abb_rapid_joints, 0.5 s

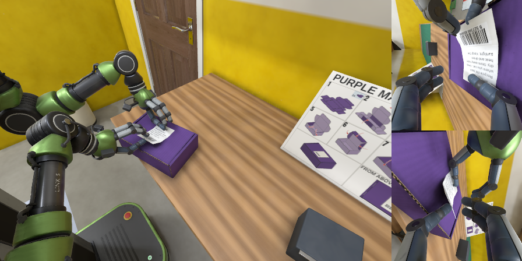R joints -70 -24 126 -29 -92 70, 353 -18 936, 94 -6 -34, 34 -3 94, 18, tips 0 -18 146, 12 17 147, -12 16 147. L joints -13 -4 115 17 -103 -65, 444 -5 932, 10 -84 -53, -7 53 -85, 45, tips 0 30 144, 12 -32 146, -12 -33 147. Torso joints 661. Base. Camera 247 -448 1371, 42 56 -71, 78 -63 -3
T_ROB_R: MoveAbsJ [-70.2,-23.7,125.8,-29.0,-92.1,70.3], vmax, fine, tool0;
T_ROB_R: g_MoveTo 17.6;
T_ROB_R: Set_thumb [0.0,-18.2,145.5];
T_ROB_R: Set_index [11.5,16.8,146.7];
T_ROB_R: Set_middle [-11.5,16.3,146.5];
T_ROB_L: MoveAbsJ [-12.8,-4.4,115.3,17.3,-103.4,-65.1], vmax, fine, tool0;
T_ROB_L: g_MoveTo 45.0;
T_ROB_L: Set_thumb [0.0,29.6,144.5];
T_ROB_L: Set_index [11.5,-32.5,146.4];
T_ROB_L: Set_middle [-11.5,-32.6,146.8];
Set_torso [661.0];
Set_base [0.0,0.0,0.0];

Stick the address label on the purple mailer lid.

T_ROB_R: MoveAbsJ [-70.3,-23.7,125.9,-29.0,-92.2,70.3], vmax, fine, tool0;
T_ROB_R: g_MoveTo 17.9;
T_ROB_R: Set_thumb [0.0,-18.0,145.7];
T_ROB_R: Set_index [11.5,16.9,146.6];
T_ROB_R: Set_middle [-11.5,16.7,146.6];
T_ROB_L: MoveAbsJ [-15.6,-7.9,120.9,17.2,-104.7,-61.7], vmax, fine, tool0;
T_ROB_L: g_MoveTo 51.7;
T_ROB_L: Set_thumb [0.0,35.4,145.3];
T_ROB_L: Set_index [11.5,-32.8,146.4];
T_ROB_L: Set_middle [-11.5,-33.5,146.9];
Set_base [0.1,0.0,0.0];
